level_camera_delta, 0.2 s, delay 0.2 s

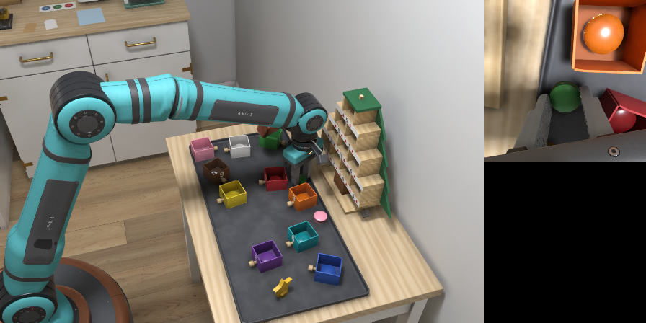R 157 1024 1040, 0 100 0, -76 0 -65, 34. Camera 1050, -1 68 73, 100 1 0

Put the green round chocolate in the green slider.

R494472513501503501497
